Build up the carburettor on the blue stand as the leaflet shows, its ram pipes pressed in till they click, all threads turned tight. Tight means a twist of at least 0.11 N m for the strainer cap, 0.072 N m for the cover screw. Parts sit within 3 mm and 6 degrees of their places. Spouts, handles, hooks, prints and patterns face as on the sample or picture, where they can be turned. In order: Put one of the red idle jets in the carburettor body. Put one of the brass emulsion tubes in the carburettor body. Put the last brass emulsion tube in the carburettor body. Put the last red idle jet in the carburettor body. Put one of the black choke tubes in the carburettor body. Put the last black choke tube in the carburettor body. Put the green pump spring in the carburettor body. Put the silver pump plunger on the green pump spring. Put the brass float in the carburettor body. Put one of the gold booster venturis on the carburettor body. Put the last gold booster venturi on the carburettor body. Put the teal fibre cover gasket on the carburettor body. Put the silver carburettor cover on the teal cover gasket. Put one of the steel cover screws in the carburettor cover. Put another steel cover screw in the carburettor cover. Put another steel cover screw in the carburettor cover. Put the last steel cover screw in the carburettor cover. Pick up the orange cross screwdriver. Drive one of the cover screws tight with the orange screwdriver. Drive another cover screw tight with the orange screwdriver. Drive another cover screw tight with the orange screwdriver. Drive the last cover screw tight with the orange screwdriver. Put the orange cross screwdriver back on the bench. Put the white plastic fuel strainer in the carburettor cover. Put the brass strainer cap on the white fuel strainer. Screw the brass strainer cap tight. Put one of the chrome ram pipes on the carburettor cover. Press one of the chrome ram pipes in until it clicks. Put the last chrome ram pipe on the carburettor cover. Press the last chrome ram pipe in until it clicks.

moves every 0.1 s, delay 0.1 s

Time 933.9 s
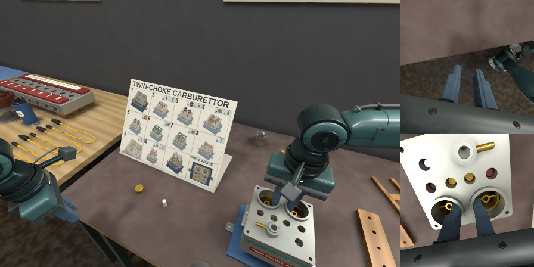C537 R549598313500600499409500542021e618530286 L425606311515598513567499426020e368545248 E500537

hold
hold
R500499500500500500500
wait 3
R499499501
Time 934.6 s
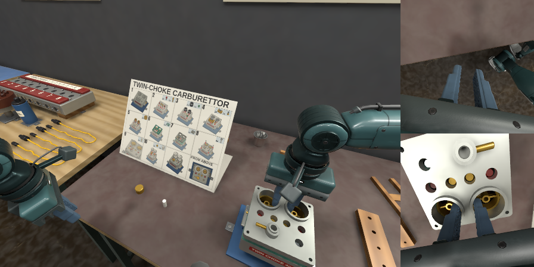C537 R549599313500600500409500542021e618530286 L425606311515598513567499426020e368545248 E500537

R499499500
hold
R500499499
R501499499
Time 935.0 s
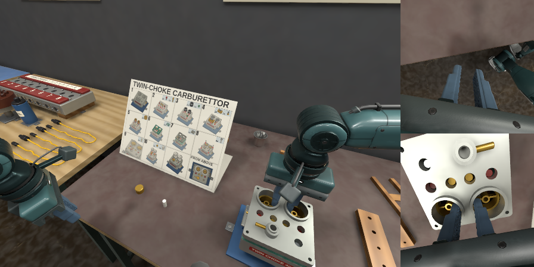C537 R549599313500600500409500542021e618530286 L425606311515598513567499426020e368545248 E500537

hold
R501499500
R500500500
R499501500
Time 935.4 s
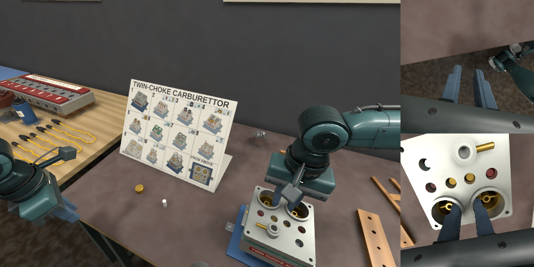C537 R549599313500600500409500542021e618530286 L425606311515598513567499426020e368545248 E500537

R499502500
R500503500
R500503500
R500503500
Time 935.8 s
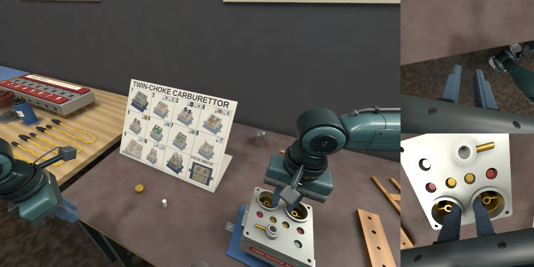C537 R549600313500600500409500542021e618530286 L425606311515598513567499426020e368545248 E500537

hold
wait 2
R499499500500501501500
hold
hold
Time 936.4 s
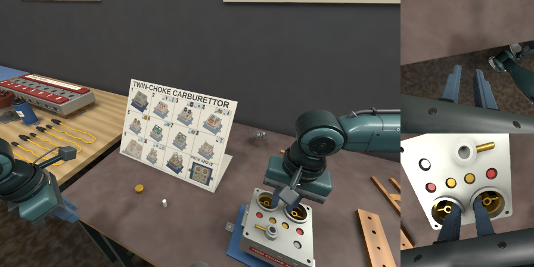C537 R549601313500600499409500542021e618531287 L425606311515598513567499426020e368545248 E500537

R499501500501501500510
R499501500501500500509
R500500499
hold
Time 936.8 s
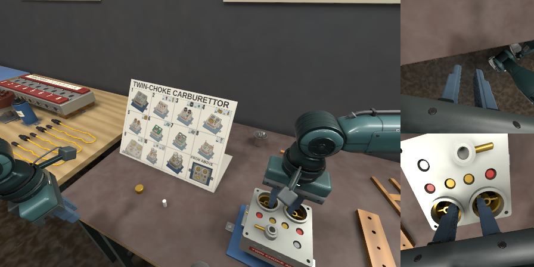C537 R549601313500600500409500542030e618531287 L426606311515598513567499426020e368545248 E500537

R500496500
R500490500
R500482500
R501475500
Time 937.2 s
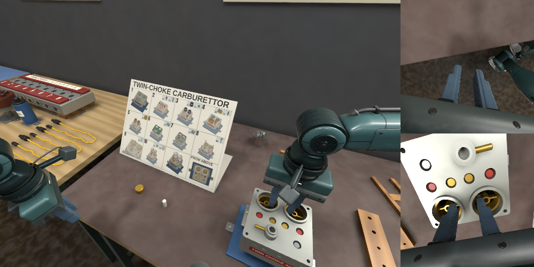C537 R549598313500600500409500543030e618529286 L425606311515598513567499426020e368545248 E500537

R500474500500500500520
R500477500
R500485500
hold
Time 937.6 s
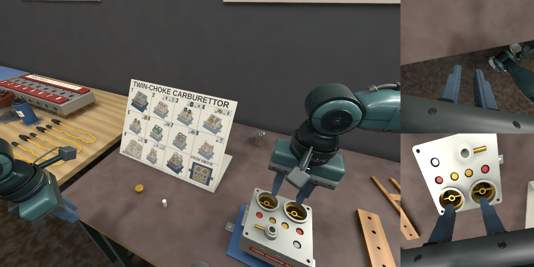C537 R549587313500600500409500542048e619526284 L425606311515598513567499426020e368545248 E500537

hold
hold
R500500500
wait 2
B500501499
B499502494
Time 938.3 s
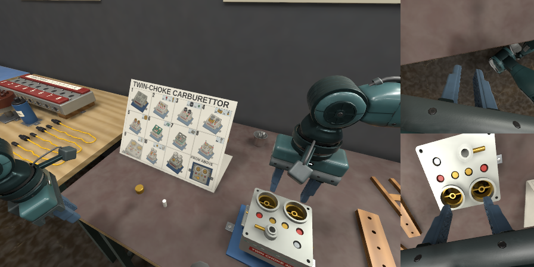C537 R549587313500600500409500543050e619526284 L425606311515598513567499426020e368545248 E500537

B498504487
B497507481
B496510475
B495512468
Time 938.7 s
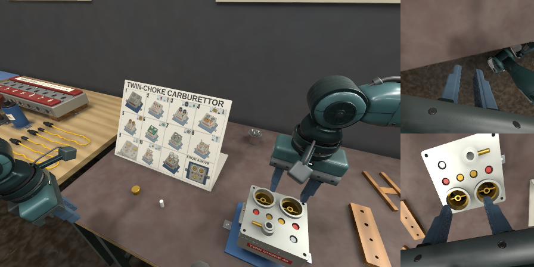C537 R549587313500600500409500542050e619526284 L425606311515598513567499426020e368545248 E500537

B494514461
B493516456
B493518451
B492520446
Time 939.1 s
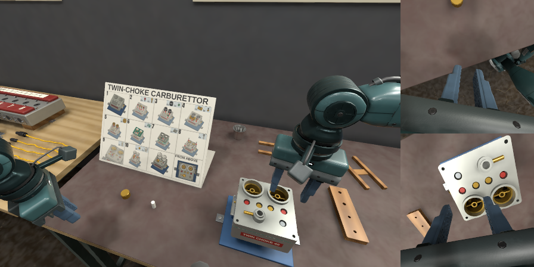C537 R549587313500600500409500543050e619526284 L425606311515598513567499426020e368545248 E500537

B492522441
B491524436
B490525432
B490526430
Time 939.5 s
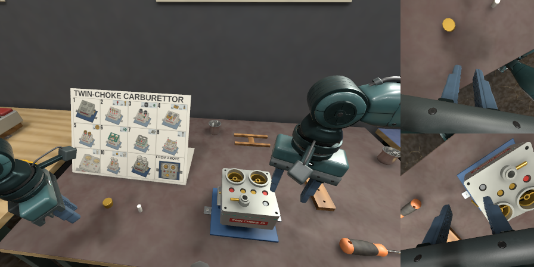C537 R549587313500600500409500543050e619526284 L426606311515598513567499426020e368545248 E500537

B490527426
B490528424
B489530421
B489531418
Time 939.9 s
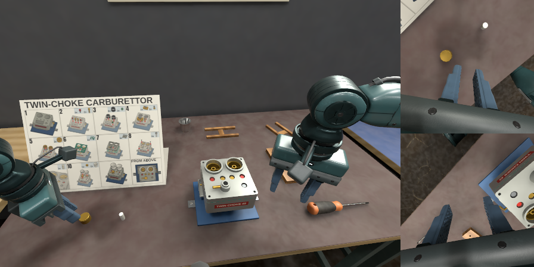C537 R549587313500600500409500543050e619526284 L425606311515598513567499426020e368545248 E500537

B489531417
B489531417
B489531417
B489530418
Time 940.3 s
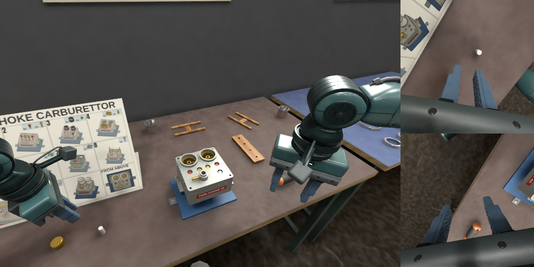C537 R549587313500600500409500543050e619526284 L425606311515598513567499426020e368545248 E500537

B489530418
B489530420
B489529422
B489528424
